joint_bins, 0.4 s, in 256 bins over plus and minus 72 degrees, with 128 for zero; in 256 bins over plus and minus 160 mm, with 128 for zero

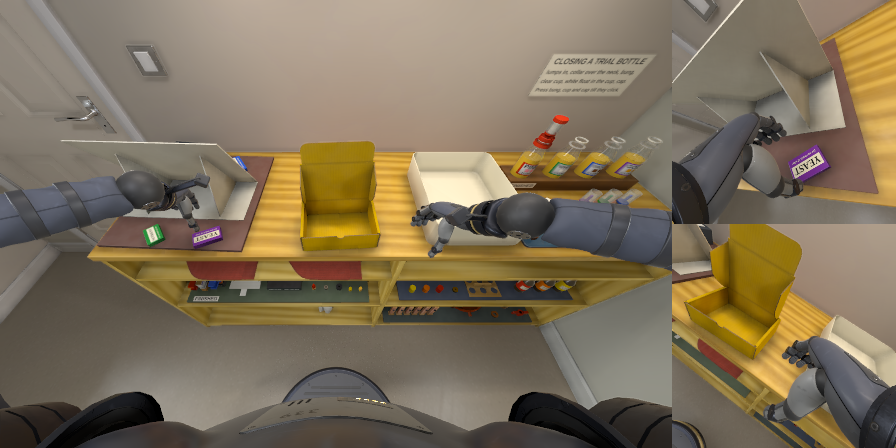R joints 104 73 -122 128 55 -39 65, 455 -218 994, -5 25 -97, 98 19 0, 79, tips 15 0 125, 21 94 126, 4 94 126, -12 93 122, -28 95 107. L joints 98 69 -118 106 48 -57 79, 549 400 961, 0 0 -100, -91 -41 0, 71, tips 15 -4 124, 21 -90 125, 4 -90 125, -12 -91 122, -27 -89 109. Torso joints 756. Base. Head 0 52. Camera 125 0 1461, 62 0 -78, 0 -100 0

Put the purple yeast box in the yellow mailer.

128 128 128 128 128 128 128 209 128 128 128 128 128 128 128 128 128 128 128 128 128 128 128 116 121 122 120 114 139 143 189 128 128 128 128 128 128 128 128 128 128 128 128 128 128 128 128 128 128 128 128 128
